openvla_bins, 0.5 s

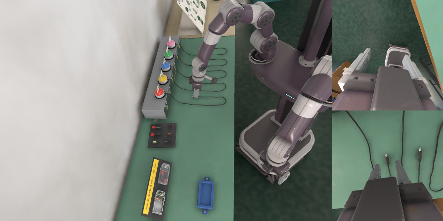R 173 -107 1358, 2 56 83, 16 -82 55, 44. L 428 249 967, 20 58 79, -56 -59 58, 94. Base. Camera 1097, -20 -58 -79

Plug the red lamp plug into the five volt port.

132 138 141 128 128 128 65 128 128 128 128 128 128 255 128 128 128
